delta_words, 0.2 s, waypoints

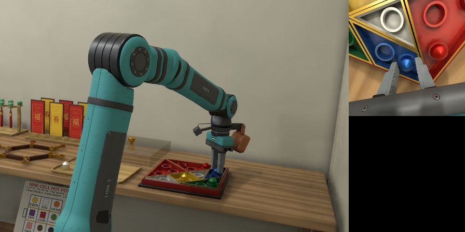R 180 425 1375, 0 100 0, -42 0 91, 31. Camera 468, 1 18 98, 100 -7 0

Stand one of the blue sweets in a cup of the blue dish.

R up 2 tipaway 0
